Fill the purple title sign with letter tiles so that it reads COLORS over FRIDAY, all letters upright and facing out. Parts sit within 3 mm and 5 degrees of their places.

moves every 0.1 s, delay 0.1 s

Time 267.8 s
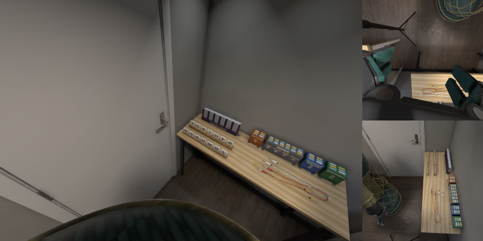C541 R655644245500600499443500582112e598481246 E555541

hold
E491501
E467504
E434508
E402512
E378515
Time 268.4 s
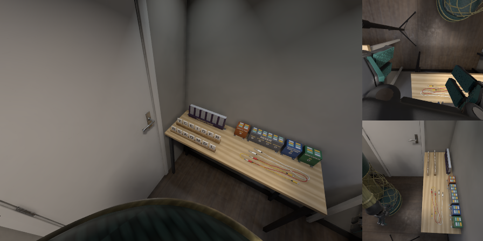C542 R652644263500600499434500575112e596481258 E548542

E367516
E372516
E391514
E422510
hold
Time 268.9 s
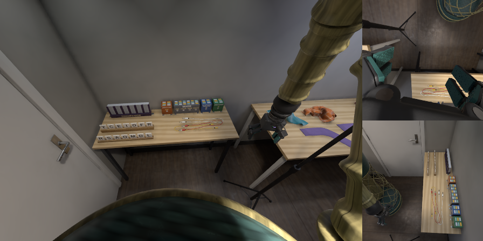C547 R594642358500600499401500514112e554479317 E508547

hold
hold
hold
hold
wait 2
B501500502
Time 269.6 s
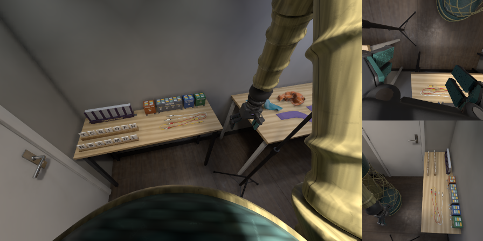C548 R580642368500600500400500504112e545479323 E502548

B503500508
B506500517
R499500501 B510500528
R498500502 B515500538
B518501546
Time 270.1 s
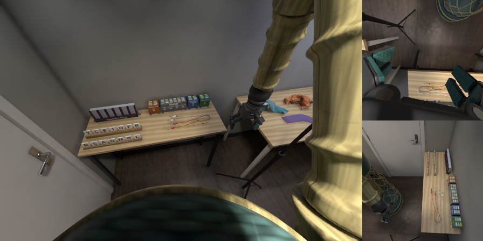C548 R580642368500600500400500504112e544479325 E502548

B521501554
R498500500 B523501561
B526502567
B528502572
B529502575
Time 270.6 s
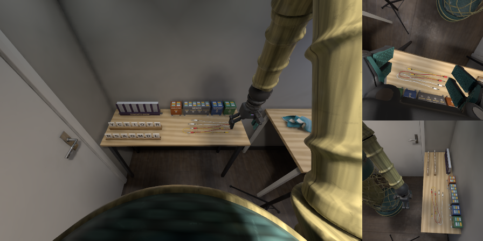C548 R580642368500600500400500504112e545479323 E502548

R499500501 B530502577
B531502580
B531502580
B531502579
B530502577
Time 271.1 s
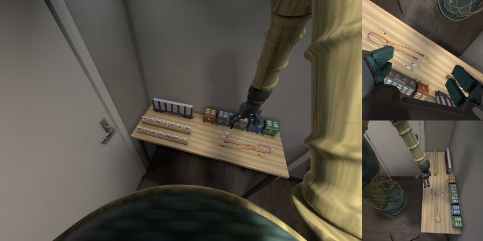C548 R580642368500600499400500504112e544479323 E502548

B529502575
B526502568
B524502562
B522502555
B519501548
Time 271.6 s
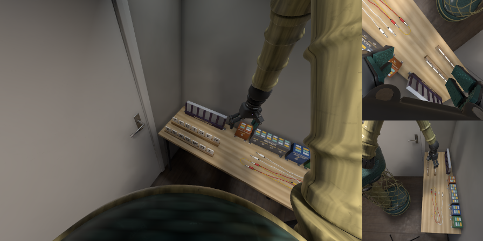C548 R580642368500600499400500504112e544479323 E502548

R501500499 B515501539
B512501531
B508501521
B504501511
R501499498
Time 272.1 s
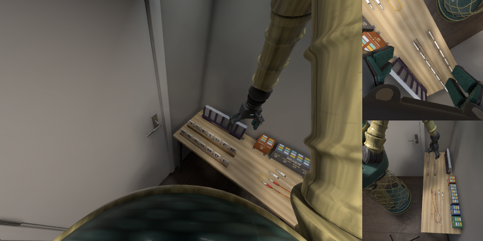C548 R580642368500600499400500504112e545479323 E502548

hold
hold
hold
hold
R500504501500506500460 B500500500
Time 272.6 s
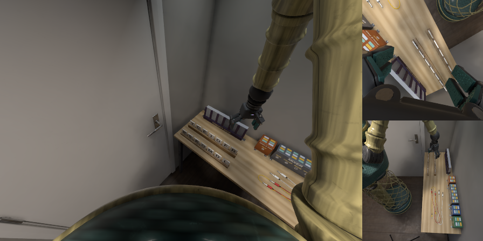C548 R580642368500600500400500504112e545479323 E502548

R500509502500513500460
R499513503500517500460
R499516505500519500460
R499518505500519500460
R499519504500519500474
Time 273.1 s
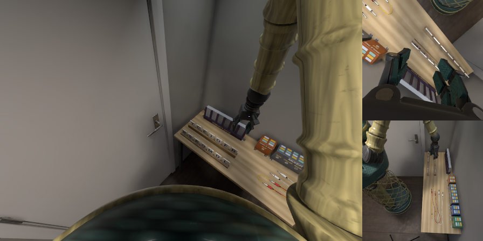C548 R580647369500600499404500528060e543484328 E502548

R500518505500519500500
R500518505500519500500e492518514
R499519504500520500500e492518514
R499519505501520500500e493518513
R500518505501519500500e494518513
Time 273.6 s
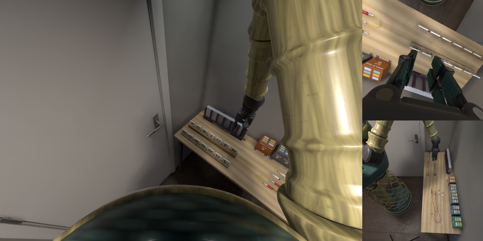C548 R580658372500600499420501560034e539493336 E502548

R500519505500519500500e494518513
R499518505500519500500
R499519505500519500500
R500518505500519500500
R500518504500520500500
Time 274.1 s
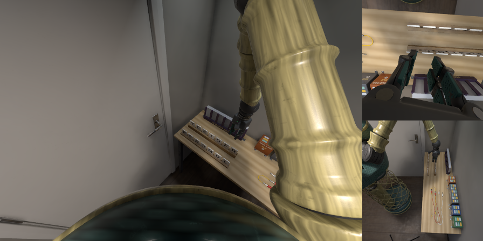C548 R580667375500600499444500583034e536504343 E502548

R500519504501520499500
R499519505501519499500e492520510
R499519505500519500500
R499518505500519500500e502517509
R500518504500519500500e511512508
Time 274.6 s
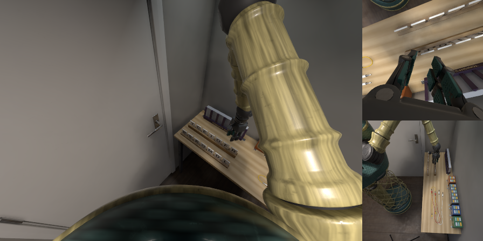C548 R580679378500600499482501598034e532515349 E502548

R501519503500520500500e507514508
R500519503501520500500e500518508
R498519502501519500500
R499518502500519500500
R500519501500519500500
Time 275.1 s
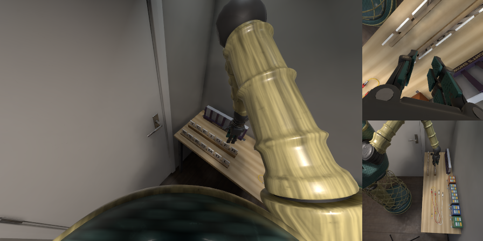C548 R579689379500600500519500598034e533524353 E502548

R500520501500519500500e510514507
R500520501500519500500e515513507
R501518501501519500500e507514506
R499517500501519500500e499516505
R498514500500516500500e498514504
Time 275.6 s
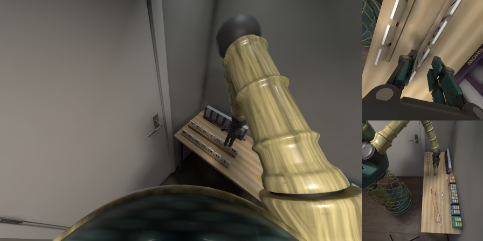C548 R580699380500600500550501587034e536533357 E502548

R499512500500512500500e498510503
R501508500500507500500e500506502
R501505500e503505502
R500502500e502502501
Re501500500
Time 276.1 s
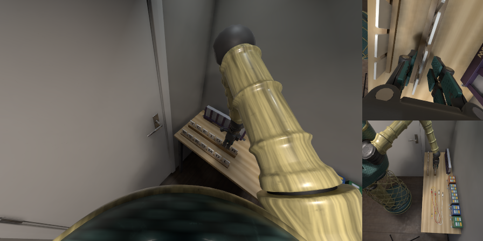C548 R580705380500600500568500573034e535538358 E502548

R499500499
hold
hold
hold
R498499501500500500495
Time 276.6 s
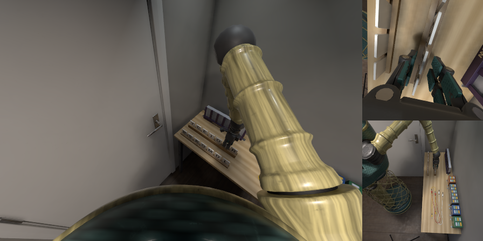C548 R580706380500600500568500573034e536538359 E502548

R497498502500500500466
R497498501
hold
hold
R500498500
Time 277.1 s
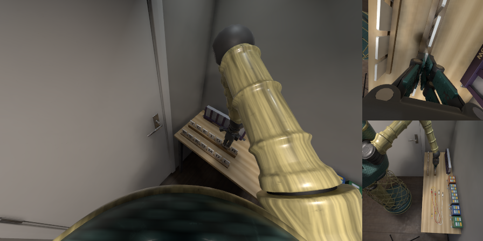C548 R579705381500600500568500573004e535538358 E502548

R500488500
R500476500e500477493
R499463502e499467489
R498458506500500500500e495465486
R494459519e488470486
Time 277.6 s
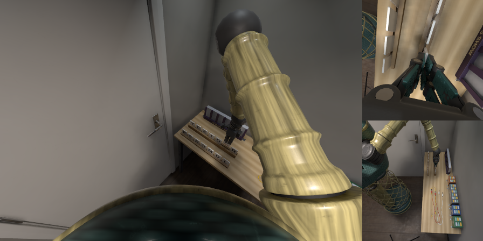C548 R578693381500600500568500573004e535530356 E502548

R490466531e486482490
R487476541e488493495
R486485547e497499499
R486490549e499507503
R486492549e500509504
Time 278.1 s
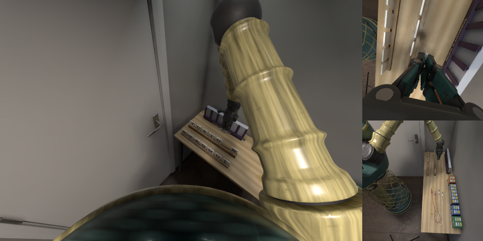C548 R573679401500600499568500573004e530521351 E502548

R485494548e500512505
R485493549e503514506
R486493549e504516507
R487493548e501520508
R486494548
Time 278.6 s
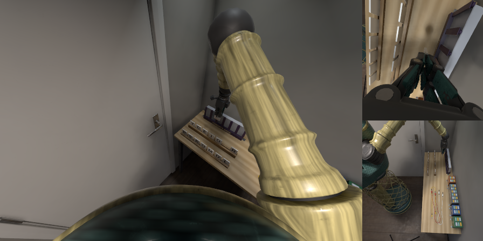C548 R566676428500600499568500573004e529529354 E502548

R485493548
R485493546
R487495543
R490501535
R493508526
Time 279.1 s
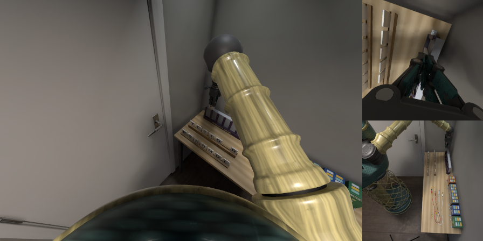C548 R558672453501600499568500573004e529544359 E502548

R496512514
R498511505
R499506501
hold
hold
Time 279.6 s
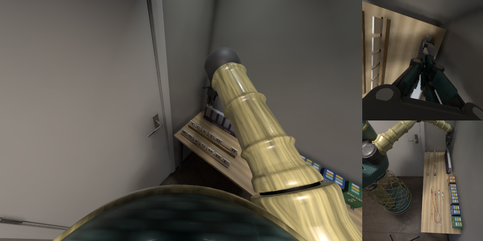C548 R557677459500600500568500573004e531554361 E502548

hold
R502502499
R503503499
R503504500
R501504500
R500507500
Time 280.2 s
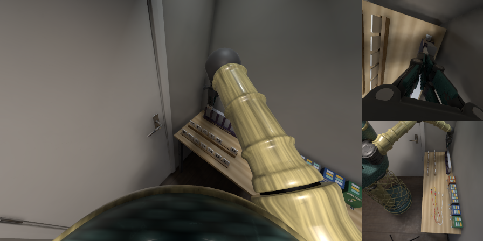C548 R558678458500600500568500573004e532555362 E502548

R499510500
R499517500
R500522500
R500519500
R500512500
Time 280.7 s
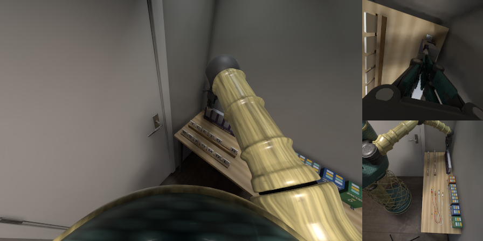C548 R558686459500600500568500573004e533561362 E502548

R500506499
hold
hold
R500499500500500500518
hold
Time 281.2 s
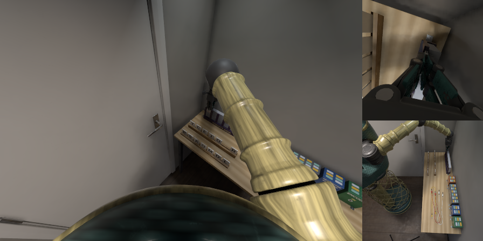C548 R558689458500600500568500573004e534563363 E502548

hold
hold
R499498499
R495491496
R489485491
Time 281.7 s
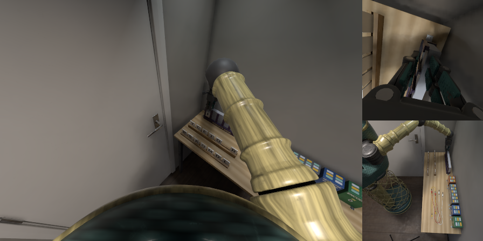C548 R558689458500600500568500573024e533563363 E502548

R478491482
R469502474e482476493
R464510469e491475494
R463512469e496477495
R462512468e494481495
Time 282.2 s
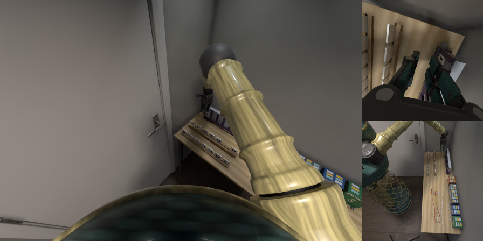C548 R543688446500600501568499573024e526550360 E502548

R461511468e492485495
R461512468e492488495
R461512468e492490496
R462513468e491492496
R463513469e490495496
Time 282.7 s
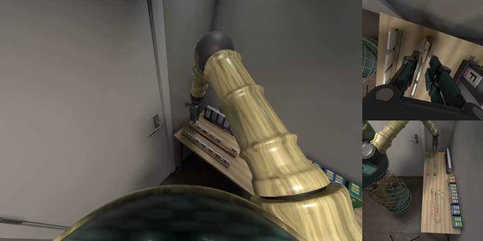C548 R522695429500600501568499573024e522542357 E502548

R464513470e486499496
R467515473e483503496
R477521481
R487526489
R496522496
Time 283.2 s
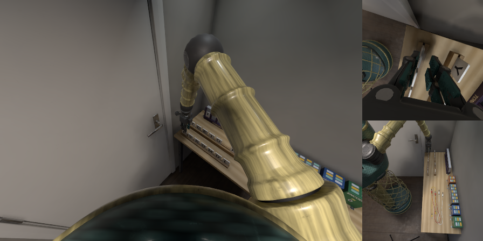C548 R506705416501600500568499574024e514543355 E502548

R499515499
R500506500
hold
hold
hold
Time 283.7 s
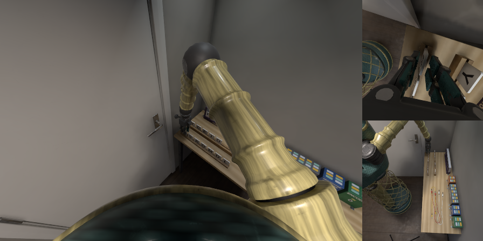C548 R505710415500600500568500574024e513548356 E502548

R500500500500500500476
R500500500
hold
hold
R500498500
